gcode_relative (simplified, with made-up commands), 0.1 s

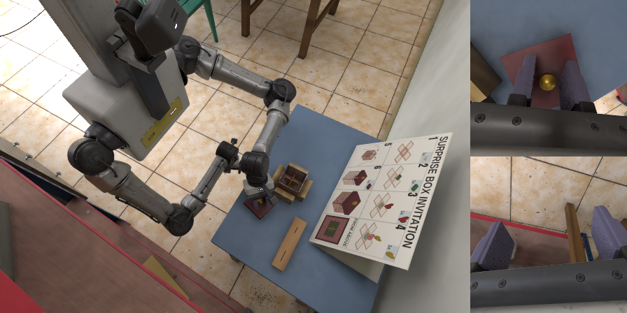R 279 90 600, -4 0 -100, 90 44 -3, 94. L 509 -34 804, 36 -33 -87, -67 -74 0, 31. Base. Camera 591 -287 1687, -26 37 -89, 85 52 -4

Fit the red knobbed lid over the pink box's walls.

T2 G91 G1 X0.0 Y0.0 Z0.0 A0.0 B0.0 C0.0 S1.7
